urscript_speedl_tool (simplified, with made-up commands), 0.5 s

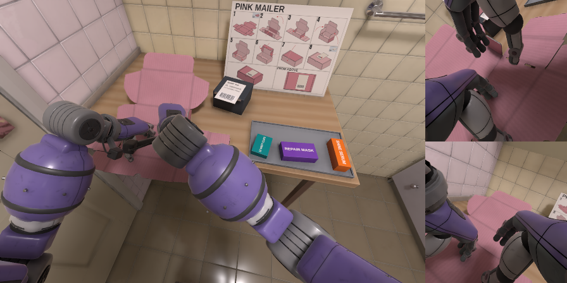R -133 375 326, -29 92 27, -9 -30 95, 58, tips 15 10 124, 21 83 125, 4 83 125, -13 83 121. L -218 437 309, -15 99 1, -48 -6 -88, 74, tips 15 -4 124, 21 -91 125, 4 -95 125, -12 -96 122. Base. Head 7 53. Camera 1285, 0 79 61, 100 0 0

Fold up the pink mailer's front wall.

right: speedl(in_tool([0.047, -0.073, 0.010, -0.20, -0.02, -0.22]), a=5)
right: rq_move(100)
right: set_thumb([0.000, 0.000, 0.000])
right: set_index([0.000, 0.000, 0.000])
right: set_middle([0.000, 0.000, 0.000])
right: set_ring([0.000, 0.000, 0.000])
left: speedl(in_tool([-0.045, -0.026, 0.001, 0.04, 0.04, 0.66]), a=5)
left: rq_move(108)
left: set_thumb([0.000, -0.007, 0.001])
left: set_index([0.000, 0.009, 0.001])
left: set_middle([0.000, 0.019, 0.001])
left: set_ring([0.000, 0.017, 0.000])
set_base([0.000, 0.000, 0.000])
set_head([0.00, 0.00])
